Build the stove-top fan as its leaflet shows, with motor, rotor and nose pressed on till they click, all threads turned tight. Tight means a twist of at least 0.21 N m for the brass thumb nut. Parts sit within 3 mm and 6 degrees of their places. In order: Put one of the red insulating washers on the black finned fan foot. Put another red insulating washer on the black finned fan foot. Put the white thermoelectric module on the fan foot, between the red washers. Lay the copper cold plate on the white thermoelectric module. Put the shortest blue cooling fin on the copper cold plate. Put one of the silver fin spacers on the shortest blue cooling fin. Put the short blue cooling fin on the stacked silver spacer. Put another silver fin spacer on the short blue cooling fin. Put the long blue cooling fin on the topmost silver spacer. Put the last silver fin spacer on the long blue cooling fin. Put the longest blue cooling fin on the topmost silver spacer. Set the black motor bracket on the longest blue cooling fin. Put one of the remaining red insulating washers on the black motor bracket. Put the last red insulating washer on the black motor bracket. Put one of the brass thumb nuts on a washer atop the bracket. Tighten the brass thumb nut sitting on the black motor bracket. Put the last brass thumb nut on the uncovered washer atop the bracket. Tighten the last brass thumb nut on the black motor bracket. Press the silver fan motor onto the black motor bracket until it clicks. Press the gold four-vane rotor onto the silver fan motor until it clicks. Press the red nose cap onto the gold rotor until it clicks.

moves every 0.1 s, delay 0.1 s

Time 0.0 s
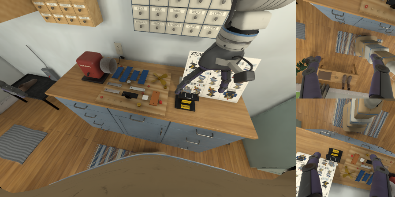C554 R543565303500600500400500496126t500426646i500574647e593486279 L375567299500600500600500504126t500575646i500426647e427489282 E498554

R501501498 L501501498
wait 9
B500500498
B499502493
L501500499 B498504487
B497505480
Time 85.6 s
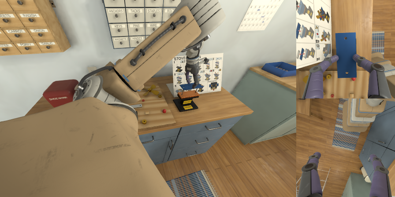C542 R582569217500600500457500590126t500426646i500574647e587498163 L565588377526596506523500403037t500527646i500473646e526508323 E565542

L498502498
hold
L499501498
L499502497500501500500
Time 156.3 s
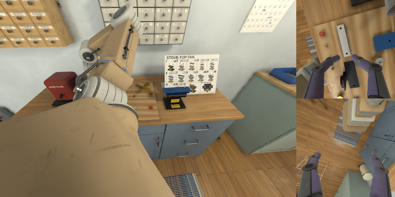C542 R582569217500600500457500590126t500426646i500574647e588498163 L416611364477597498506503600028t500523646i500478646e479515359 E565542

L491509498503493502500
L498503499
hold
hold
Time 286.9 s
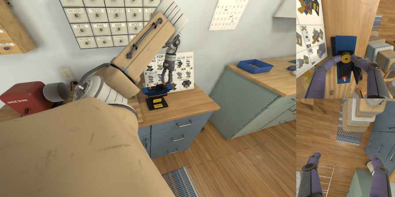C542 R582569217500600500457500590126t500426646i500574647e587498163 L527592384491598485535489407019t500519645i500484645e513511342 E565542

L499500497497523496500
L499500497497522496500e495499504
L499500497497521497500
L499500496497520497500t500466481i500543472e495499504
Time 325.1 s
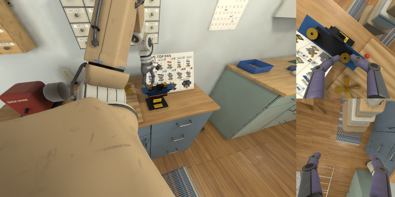C542 R582569217500600500457500590126t500426646i500574647e587498163 L502591377514599491442500418023t500519646i500480646e488487335 E565542

L500500498501506499500t500490496
L500500498503519498500
L499500498504528497500
L500500499504530497500
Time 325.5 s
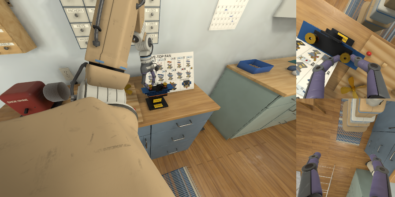C542 R582569217500600500457500590126t500426646i500574647e587498163 L502591377514599491428504430022t500518645i500480646e489487334 E565542

L500500499505535497500
L500500498507545496500
L500500498507550495500t500492498i500515495
L499500498507553494500t500491497i500517494
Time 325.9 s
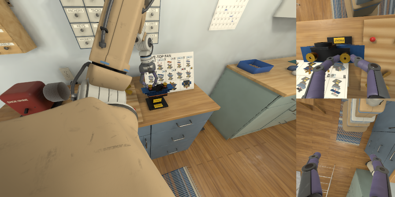C542 R582569217500600500457500590126t500426646i500574647e587498163 L502591377513599491402512483022t500518645i500480647e493489334 E565542

L499500498508555494500
L499500498508554495500
L500500498508554495500
L499500497508555494500e507505501
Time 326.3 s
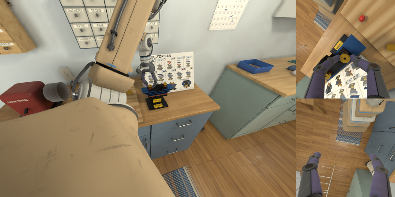C542 R582569217500600500457500590126t500426646i500574647e587498163 L502591377514599491423516561022t500518645i500480647e499491334 E565542

L499500497507554495500
L499500498507554495500
L499500498508554495500
L499500498508554494500
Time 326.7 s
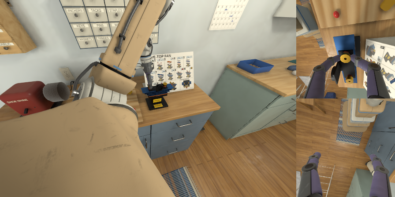C542 R582569217500600500457500590126t500426646i500574647e587498163 L502591377514599491494510599022t500519645i500481647e503494335 E565542

L498500498508554495500e506505502
L498501499508555495500
L499501498508555495500
L499500499508555495500
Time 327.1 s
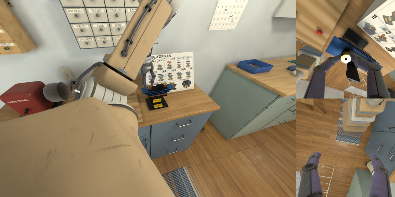C542 R582569217500600500457500590126t500426646i500574647e587498163 L502591377514599491569497572021t500520646i500482646e507497336 E565542

L499500499508554494500t500488496i500513496
L499500498508554494500e501502501
L499500498508554494500e498498499
L500500498508554494500e499500500
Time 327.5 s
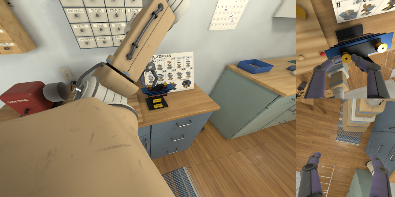C542 R582569217500600500457500590126t500426646i500574647e587498163 L502591377514599491599487508021t500521646i500483646e510500336 E565542

L500500498508555495500e498498500
L500501498508556495500
L499501498507553494500e498499501
L499501498507551494500e496497500
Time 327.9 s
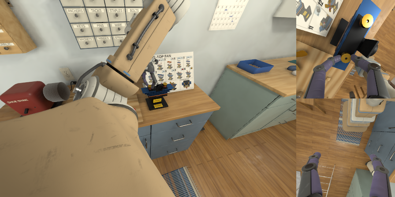C542 R582569217500600500457500590126t500426646i500574647e587498163 L502591377514599491572484432021t500520646i500482646e510501336 E565542

L499500497506544495500
L499500497505536497500e499499500
L499501498504530497500e496496500
L499501498504529497500
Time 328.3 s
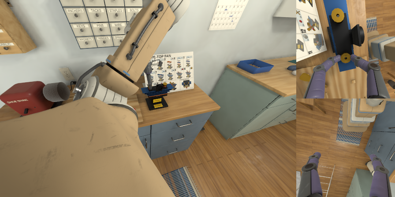C542 R582569217500600500457500590126t500426646i500574647e587498163 L502591377514599491508490401021t500519646i500482646e510500336 E565542

L499501498503522498500t500492497i500509497
L499501498501510499500t500491496i500511496
Li500513495
Lt500490496i500515495
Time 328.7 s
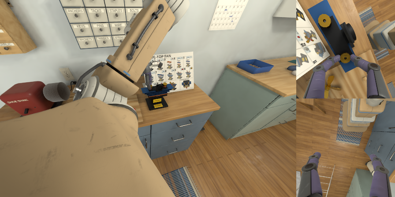C542 R582569217500600500457500590126t500426646i500574647e587498163 L502591377515598491482493402021t500519646i500481646e510501337 E565542

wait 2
L499500498t500495498i500508498
L499499498t500501500i500501500
L499496498t500502500i500498500
L499492498500498500500t500503500i500497500
L499491499498488501500
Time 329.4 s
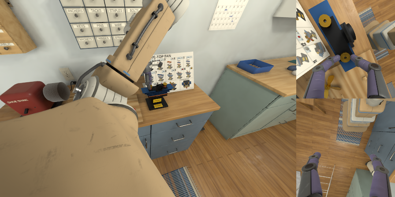C542 R582569217500600500457500590126t500426646i500574647e587498163 L502590377515598491483493402025t500521646i500479647e510500336 E565542

L500493499497477502500t500502500
L500496499496471503500i500499500e493491496
L500499498495468503500t500502500i500499500e493492496
L499500498494461504500
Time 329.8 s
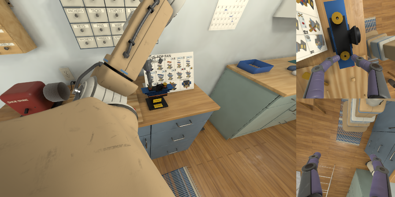C542 R582569217500600500457500590126t500426646i500574647e587498163 L502587377515598490518488402029t500523646i500477647e507497335 E565542

L499500498493453505500i500499500
L500500499493449505500e491491497
L499501499493446505500
L499500498493447505500
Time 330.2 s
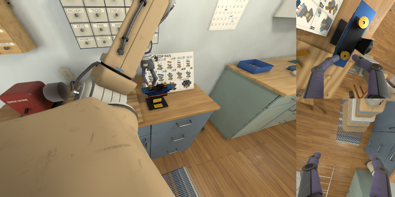C542 R582569217500600500457500590126t500426646i500574647e587498163 L502587377515598490577483439031t500524646i500476647e504494334 E565542

L500500498492445505500
L500500498492446505500e488491497
L500500498493447505500
L499500498492446506500
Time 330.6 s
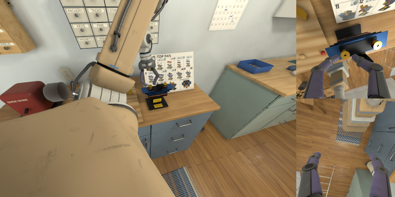C542 R582569217500600500457500590126t500426646i500574647e587498163 L502587377515598490598487517032t500524646i500476647e500491334 E565542

L499500499492446505500
L500500499493446505500e487493499
L499501498492447505500
L499500498492447505500
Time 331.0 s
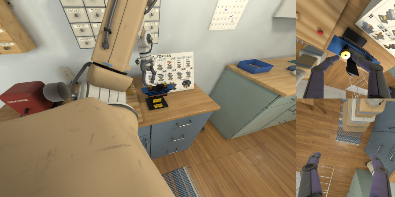C542 R582569217500600500457500590126t500426646i500574647e587498163 L502587377515598491555500583032t500524646i500476647e495488333 E565542

L499500499492446506500
L500500499492446506500
L500501499492445505500e495498499
L500500498493447505500e500499499
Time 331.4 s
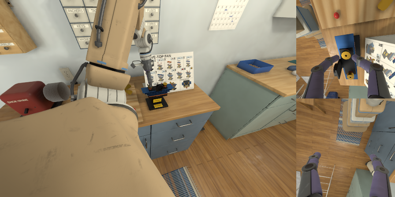C542 R582569217500600500457500590126t500426646i500574647e587498163 L502587377515598490478513597032t500524646i500476647e491487333 E565542

L499500498492446506500
L499500498492447505500e501500500
L499501499492446505500
L500501499492447505500e501500499
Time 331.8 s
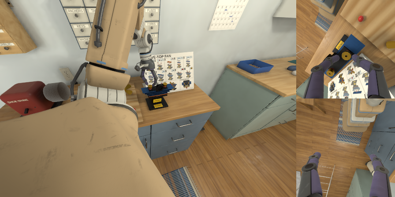C542 R582569217500600500457500590126t500426646i500574647e587498163 L502587377514599490414517548032t500524646i500476647e490486333 E565542

L500500498493448505500
L499502498493449505500e501500500
L499504498493452504500
L499506499494461503500
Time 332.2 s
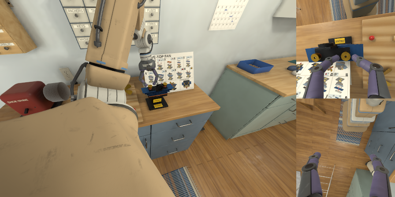C542 R582569217500600500457500590126t500426646i500574647e587498163 L502588377514599491405511471032t500524646i500476647e490487333 E565542

L500507499496469503500
L500507499496472503500
L499506498496474502500
L499504498498484501500
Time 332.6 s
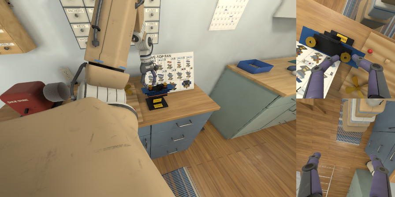C542 R582569217500600500457500590126t500426646i500574647e587498163 L502591377514598490429503430032t500524646i500476647e488487335 E565542

L499502498500495501500
hold
L500500498500500500500
hold
Lt500496501i500505500
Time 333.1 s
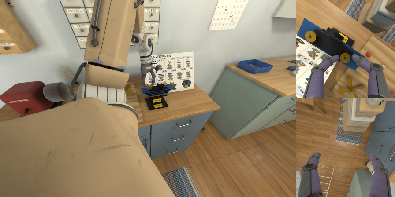C542 R582569217500600500457500590126t500426646i500574647e587498163 L502591377514599491436502423032t500524646i500476647e488487335 E565542

hold
Lt500496500i500505500
Lt500494500i500501500
Lt500494500
Lt500498499i500504499
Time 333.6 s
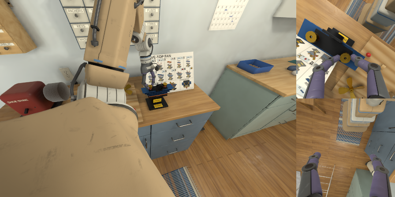C542 R582569217500600500457500590126t500426646i500574647e587498163 L502591377514599491436502423024t500520646i500479647e488487335 E565542

Lt500496497i500512496
Lt500492496i500518494
L499500499500502499500t500489496i500518493
L499500498502513498500i500517494
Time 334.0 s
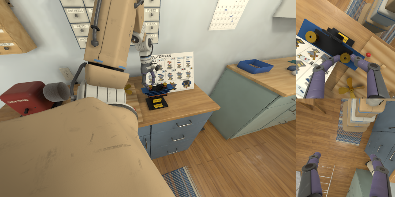C542 R582569217500600500457500590126t500426646i500574647e587498163 L502591377514599491436502423022t500519646i500480647e488487335 E565542

L499500498504524498500
L499500498505530497500
L499500499505532497500
L499500499506540496500
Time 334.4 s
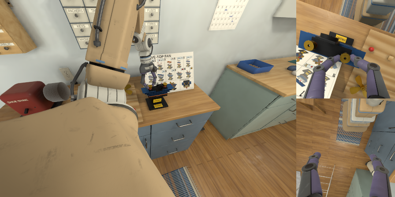C542 R582569217500600500457500590126t500426646i500574647e587498163 L502591377515598491416507446021t500518646i500481647e490488335 E565542

L499500498507548495500
L500500498508552495500
L500500498508554495500
L500500498508554494500
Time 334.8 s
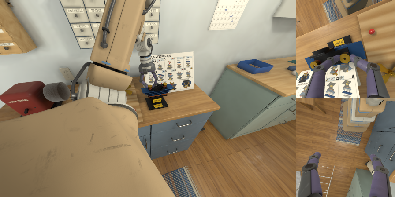C542 R582569217500600500457500590126t500426646i500574647e587498163 L502591377514599491402515512021t500518645i500480647e495490335 E565542

L500501498508554494500
L500501498508555494500
L500500498508555495500e507505500
L499500498508554495500
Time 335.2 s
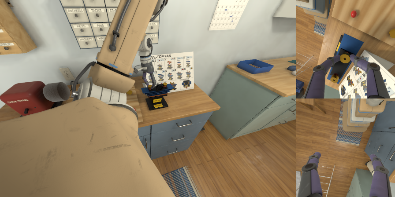C542 R582569217500600500457500590126t500426646i500574647e587498163 L502591377515598491445516582021t500518646i500481647e500492335 E565542

L499501497508555494500
L499501498508555494500
L499500498508555494500
L499501498508554495500
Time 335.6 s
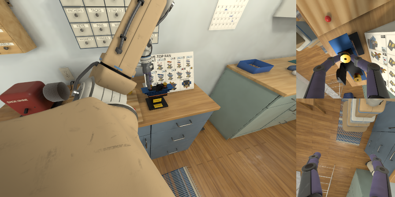C542 R582569217500600500457500591126t500426646i500574647e587498163 L502591377515598491513508599021t500519646i500482647e504495335 E565542

L499501498508555495500
L499500498508555494500e506505501
L499501498508554494500
L499501498508554494500
